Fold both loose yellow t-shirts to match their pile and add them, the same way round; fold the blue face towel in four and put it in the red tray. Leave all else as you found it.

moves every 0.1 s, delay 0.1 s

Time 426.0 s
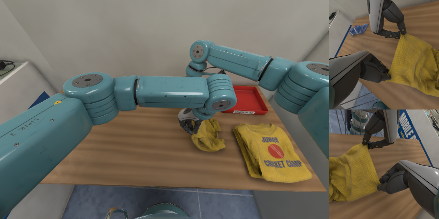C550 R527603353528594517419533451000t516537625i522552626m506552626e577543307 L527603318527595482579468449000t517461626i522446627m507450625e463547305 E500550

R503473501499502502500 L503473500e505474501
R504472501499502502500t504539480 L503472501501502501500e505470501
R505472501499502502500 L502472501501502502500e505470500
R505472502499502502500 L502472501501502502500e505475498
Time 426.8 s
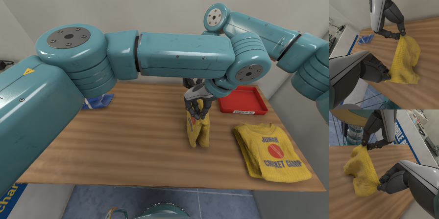C550 R531580354523596512414526456000t516537625i522552626m506552626e581533306 L529580319521597485577474442000t517461626i522446627m507450625e467525304 E500550

R509480504499512504500 L498480505503512502500
R510479505499515504500 L496480508504515502500
R511482506499517504500 L494482510503517503500
R512482508500517504500 L493481513503517503500
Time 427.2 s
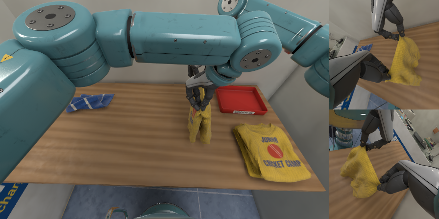C550 R535572356520598506406521475000t516537625i522552626m507552627e586531305 L527573322514598485564479426000t517461626i522445627m507450625e464520304 E500550

R513483508500517504500 L492483515504517502500
R514484507499517504500 L492484516504517502500
R514485508499517504500 L492485518504517502500t503460479
R515487508500517505500 L492486519504517502500
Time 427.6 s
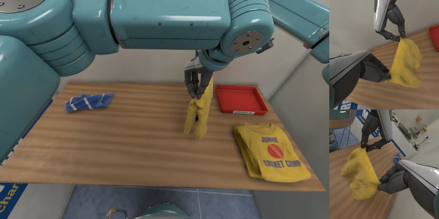C550 R540566359516599502401516496000t515537625i522552626m507552627e590529303 L524566328508599487547485413000t517460626i522445627m507450625e460516304 E500550

R515488507500517505500 L494488518504518502500
R516489506499517504500 L496489518504517502500
R516490506500517504500e516495491 L499490518504517501500
R516492505502517505500e520496489 L500492518505517500500
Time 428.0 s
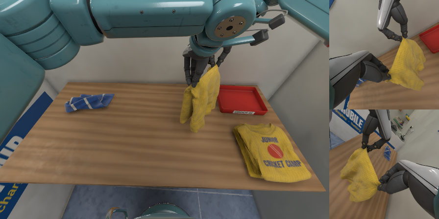C550 R547561362508600498403508524000t514537625i522552626m507553627e598528299 L522561337502600492521492403000t517460626i522445627m507450625e453513305 E500550

R516492504503516505500 L502492517505516500500
R516492504504516504500 L504492517506516499500e491498501
R517492504504516504500 L505493518506516499500m498510494e492499501
R517493503503516505500 L506494519505516499500e494500501
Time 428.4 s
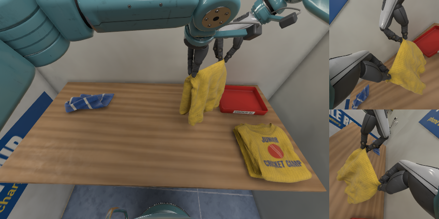C550 R553557363502600502411501546000t514537625i522551626m507553627e607527293 L523557345502600500497500400000t518460625i522445627m506452624e449513305 E500550

R517494503503515505500 L507495519505515499500
R517494503503514504500 L508495519505514498500
R516495503503514504500 L509496519505514498500
R516496503503514504500 L510496519505514499500
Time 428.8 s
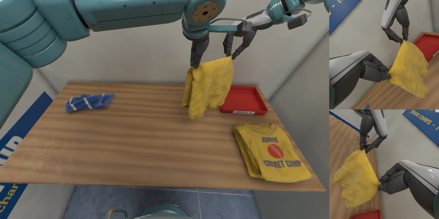C550 R559555365497600506422494562000t514537625i522551626m507553627e612527288 L526555352503600506478506403000t518459625i522445627m504456622e448514306 E500550

R515497502502513504500 L510497518504513499500
R515497502502512503500 L511498518504512498500
R514498502502511503500 L511498517504511498500
R514498501502511503500 L511499516504511499500
